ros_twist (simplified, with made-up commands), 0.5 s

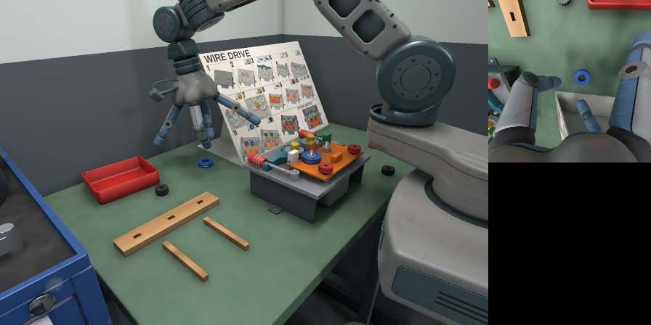R 608 13 83, -20 -7 -98, 57 -82 -6, 47, tips 0 -33 158, 124 0 138, 0 33 157, -124 0 138. Base. Camera 133 524 364, 52 -72 -45, -82 -58 -1

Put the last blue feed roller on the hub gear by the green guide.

twist: {linear: {x: 0.036, y: -0.001, z: -0.044}, angular: {x: -0.08, y: -0.02, z: -0.36}}
gripper: {position: 0.048}
thumb: {thumb_x: 0.000, thumb_y: 0.000, thumb_z: 0.000}
index: {index_x: 0.000, index_y: 0.000, index_z: 0.000}
middle: {middle_x: 0.000, middle_y: 0.000, middle_z: 0.000}
ring: {ring_x: 0.000, ring_y: 0.000, ring_z: 0.000}
cmd_vel: {linear: {x: 0.000, y: 0.000}, angular: {z: 0.000}}
